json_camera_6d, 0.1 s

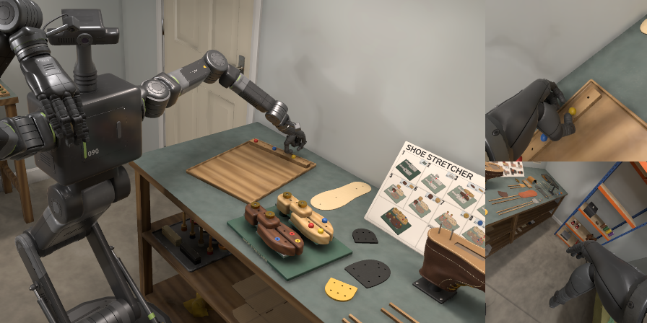R -341 -66 1022, -6 88 47, 74 36 -58, 96, tips 15 -12 123, 21 106 124, 4 106 125, -13 107 122, -28 104 102. L 210 -36 2164, -6 88 47, -79 25 -56, 13, tips 17 -27 107, 17 -67 108, 6 -44 74, -10 -40 66, -22 -39 60. Base. Camera 1022, 6 -88 -47
{"right": {"position": [-0.341, -0.066, 1.022], "rotation": [0.675, -0.314, 0.668, 0.735, 0.356, -0.576], "gripper": 0.096, "thumb": [0.015, -0.012, 0.123], "index": [0.021, 0.106, 0.124], "middle": [0.004, 0.106, 0.125], "ring": [-0.013, 0.107, 0.122], "little": [-0.028, 0.104, 0.102]}, "left": {"position": [0.210, -0.036, 2.164], "rotation": [0.616, 0.404, -0.676, -0.786, 0.252, -0.565], "gripper": 0.013, "thumb": [0.017, -0.027, 0.107], "index": [0.017, -0.067, 0.108], "middle": [0.006, -0.044, 0.074], "ring": [-0.010, -0.040, 0.066], "little": [-0.022, -0.039, 0.060]}, "base": [0.000, 0.000, 0.000]}

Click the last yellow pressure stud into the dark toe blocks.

{"right": {"position": [-0.341, -0.066, 1.022], "rotation": [0.675, -0.314, 0.667, 0.735, 0.358, -0.576], "gripper": 0.096, "thumb": [0.015, -0.012, 0.123], "index": [0.021, 0.106, 0.124], "middle": [0.004, 0.106, 0.125], "ring": [-0.013, 0.107, 0.122], "little": [-0.028, 0.104, 0.102]}, "left": {"position": [0.210, -0.021, 2.170], "rotation": [0.616, 0.404, -0.676, -0.786, 0.254, -0.564], "gripper": 0.013, "thumb": [0.017, -0.027, 0.107], "index": [0.017, -0.067, 0.108], "middle": [0.006, -0.044, 0.074], "ring": [-0.010, -0.040, 0.066], "little": [-0.021, -0.039, 0.060]}, "base": [0.000, 0.000, 0.000]}
